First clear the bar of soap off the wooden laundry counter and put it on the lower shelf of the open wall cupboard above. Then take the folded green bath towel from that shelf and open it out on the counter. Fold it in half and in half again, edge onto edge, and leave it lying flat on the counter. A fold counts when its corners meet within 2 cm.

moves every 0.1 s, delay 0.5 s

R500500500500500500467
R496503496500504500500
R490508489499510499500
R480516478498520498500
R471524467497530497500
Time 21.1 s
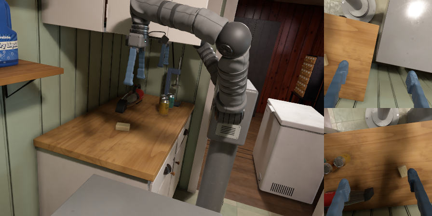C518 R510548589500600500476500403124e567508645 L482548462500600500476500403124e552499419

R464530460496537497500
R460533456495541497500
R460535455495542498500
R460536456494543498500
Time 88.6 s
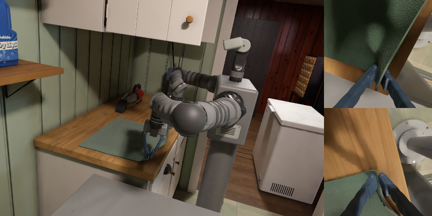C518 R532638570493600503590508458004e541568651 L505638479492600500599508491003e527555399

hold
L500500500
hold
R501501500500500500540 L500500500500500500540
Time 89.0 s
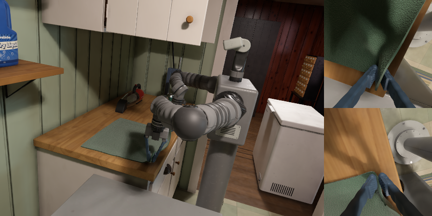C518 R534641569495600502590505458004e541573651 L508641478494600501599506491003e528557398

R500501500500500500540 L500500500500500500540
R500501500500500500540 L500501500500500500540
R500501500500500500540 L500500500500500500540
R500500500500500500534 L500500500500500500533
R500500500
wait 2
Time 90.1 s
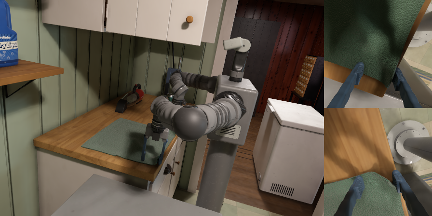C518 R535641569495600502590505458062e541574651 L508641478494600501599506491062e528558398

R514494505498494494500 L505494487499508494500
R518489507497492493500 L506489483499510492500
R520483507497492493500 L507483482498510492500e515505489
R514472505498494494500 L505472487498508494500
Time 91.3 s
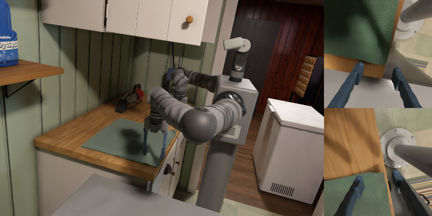C518 R538627572504600499595496468062e545566656 L508626473505600499597495478062e532556395

R435491516 L439491527501503503500
R442495514501499503500 L446495524
R452498512501499503500 L456498520501502502500
R465499508 L468499515
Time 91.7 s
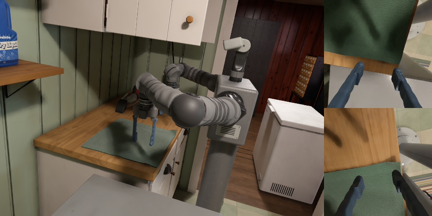C518 R524618575503600499595497469062e546560656 L494618479504600499597496475062e526550401

R478500505 L480500509500501502500
R488500503 L489500505
hold
R498500500500500501500
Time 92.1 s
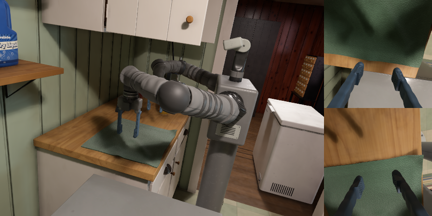C518 R503615580502600500595498470062e543555652 L474615487502600500596498472062e514544414

R499500500
hold
hold
R500511499500500500508 L501510500500500500508
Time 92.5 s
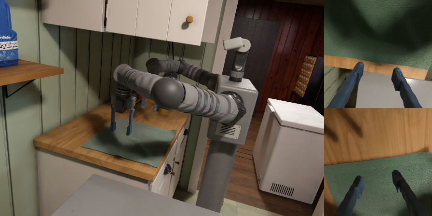C518 R497615581501600500596500471062e542554651 L469615489500600500596500471062e511543418

R499523498500499500500 L502522499
R499542496 L504541499501499500500
R498555495500498500500 L505555499
R499560496 L506561499
R499558497 L504559499
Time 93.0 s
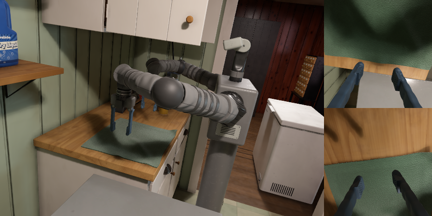C518 R497615581500600500596500471062e542555651 L469615489500600500596500471062e511543418

R500548498 L503549500
R500537499 L501537500
R500523499 L501523500
R500513500 L500512500
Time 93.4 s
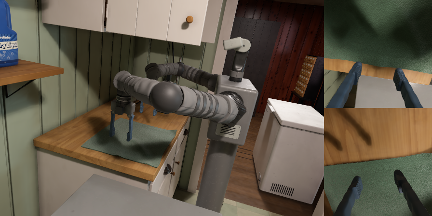C518 R497624580500600500596500472070e541560651 L470624489500600500596500472070e510548417

hold
hold
hold
R500503500500500500490 L500503500500500500490
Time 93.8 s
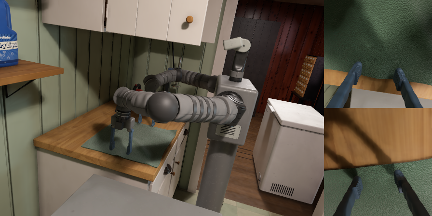C518 R496641579500600500596500473070e540571650 L471641489500600500596500472070e508556417

R500503500500500500490 L500503500500500500490
R500503500500500500490 L500503500500500500490
hold
L500503500500500500490
R501503501500500500490 L500503499500500500490
R501503501500500500490 L500503499500500500490
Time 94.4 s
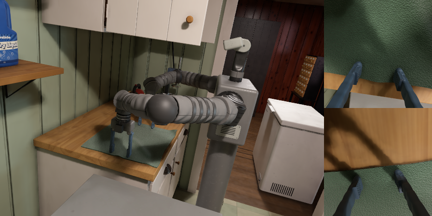C518 R496642579500600500596500473070e540571650 L471642489500600500596500472070e508556417

R501503501500500500490 L500503499500500500490
L500503500500500500490
R500503500500500500490 L500503500500500500490
R500503500500500500490 L500502500500500500490
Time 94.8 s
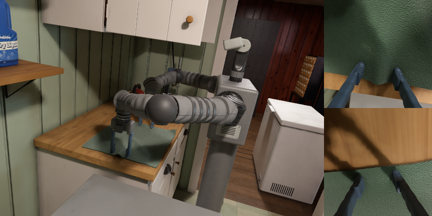C518 R496642579500600500596500473060e540571650 L471642489500600500596500472060e508556417

R500503500500500500490 L501502500500500500490
R500503500500500500490 L501502500500500500490
R501503500500500500490 L501502500500500499490
R501503500500500500490 L500502500500500499490
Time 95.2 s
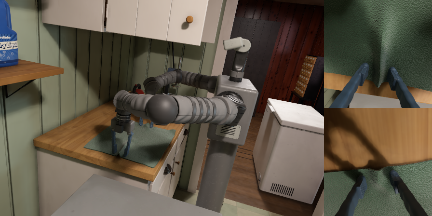C518 R496642579499600500596501473051e540571650 L471643489500600501596500472041e508557417

R501503500500500499490 L500501500500500500493
L500501500500500500494
R500502501500500499490
R500502501500500500490
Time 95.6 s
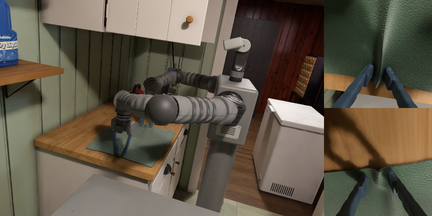C518 R496643579499600500596501473041e540571650 L471643489500600501596501472017e508557417

R500502501500500500490
hold
L500500500500500500490
hold
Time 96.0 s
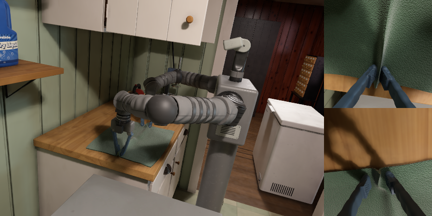C518 R496643579500600500596500473031e540571650 L471643489500600501596500472005e508557417

hold
R501502500500500500490
R501502500500500500490
R500502500500500500493
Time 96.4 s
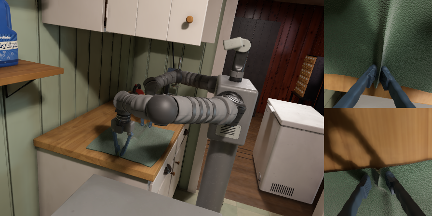C518 R496643579500600499596500473031e540571650 L471643489500600501596500472004e508557417

R500501500500500500494
hold
hold
hold
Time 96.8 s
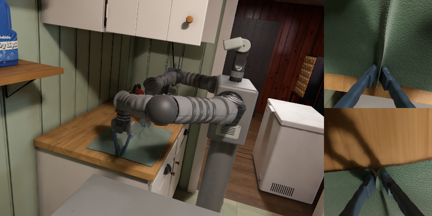C518 R496643579500600500596500473012e540572650 L471643489500600501596500472004e508557417

hold
R500501500500500500490
hold
hold
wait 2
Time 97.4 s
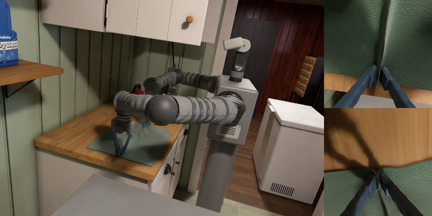C518 R496643579499600500596500473005e540572650 L471643489500600501596500472004e508557417

hold
R500491500 L500492500
R500482500 L499482500e502488500
R500469500 L499470500
R501462500 L500462500
R500461500 L500462500
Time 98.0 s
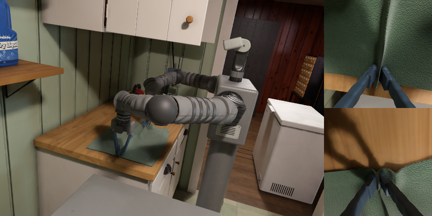C518 R496643579499600500596501473004e540572650 L471643489500600501596500472004e508557417

R500466500 L500466500
R500476500 L500477500
hold
hold
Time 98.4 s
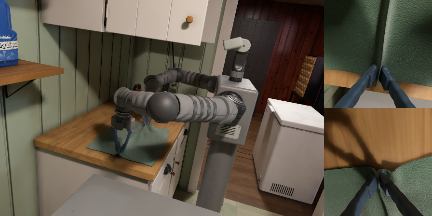C518 R496638579499600499596501472004e540570651 L471638489500600501596501472004e509554416

hold
L500499500
hold
hold
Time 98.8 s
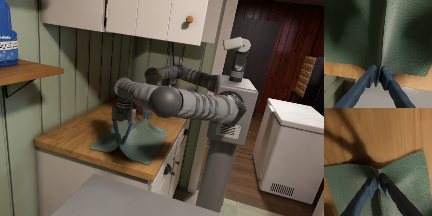C518 R496628579499600500596501472004e540563651 L471628489500600501596501472004e511549416

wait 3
R500497499 L500497499
R500493498 L499493498
R499485497 L499485496
R498479496 L498479494
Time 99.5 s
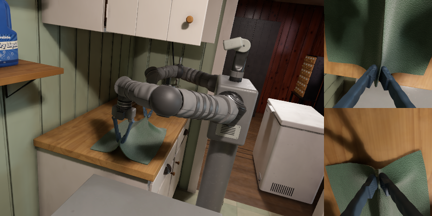C518 R496627579499600500596500473004e540562651 L471627489500600501596500472004e511549416

R498471494 L497471492
R497465492 L497465489
R496460488 L495459486
R495456486 L495456483499500499500
R495455482 L494455480
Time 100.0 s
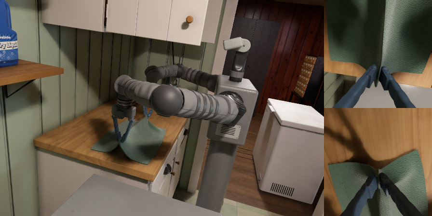C518 R496624578499600500596501473004e540561650 L470624488500600501596501472004e512548415

R494456481 L493456478
R494460479 L493460477
R494465480 L493465477
R495472482 L494472480
